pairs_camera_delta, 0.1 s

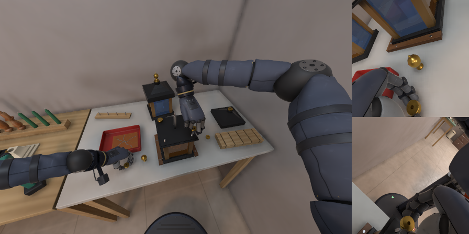R 73 44 486, -1 71 71, 42 64 -64, 18, tips 15 31 124, 24 64 125, 6 64 125, -10 43 56, -22 42 51. L -242 234 581, -1 71 70, -63 54 -55, 18, tips 15 -30 124, 24 -62 125, 6 -63 125, -11 -43 56, -22 -42 51. Base. Head 0 45. Camera 590, 0 -71 -70

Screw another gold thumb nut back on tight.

R: position x=-3 y=+1 z=-1 rotation rx=-0.1 ry=-4.3 rz=-4.3 grip=-15 thumb thumb_x=+2 thumb_y=+16 thumb_z=-5 index index_x=-2 index_y=-10 index_z=-3 middle middle_x=+0 middle_y=-7 middle_z=-3 ring ring_x=+0 ring_y=+0 ring_z=+0 little little_x=+1 little_y=+0 little_z=+0 | L: position x=+0 y=+0 z=+0 grip=-15 thumb thumb_x=+2 thumb_y=-8 thumb_z=-2 index index_x=-1 index_y=+6 index_z=-2 middle middle_x=+0 middle_y=+3 middle_z=-1 ring ring_x=+0 ring_y=+0 ring_z=+0 little little_x=+1 little_y=+1 little_z=+1 | base forward=+0 left=+0 turn_left=+0.0 | head pan=+0.0 tilt=+0.1
